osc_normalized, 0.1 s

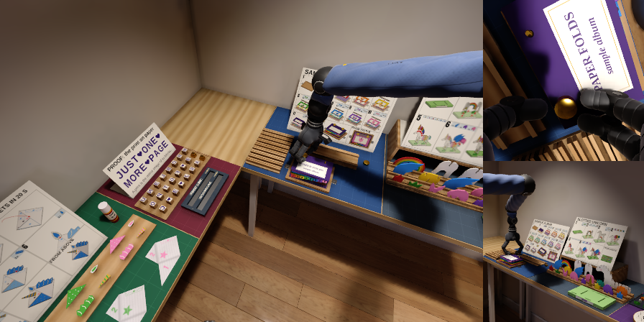R 845 -212 835, 0 0 -100, -67 74 0, 34, tips 0 -29 159, 15 28 160, -15 27 160. Base. Camera 136 1 1588, 65 6 -75, 9 -100 0

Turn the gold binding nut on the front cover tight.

[0.000, 0.000, 0.000, 0.002, 0.003, 0.005, 0.55, 0.000, 0.000, 0.000, 0.000, 0.000, 0.000, 0.000, 0.000, 0.000, 0.000, 0.000, 0.000]
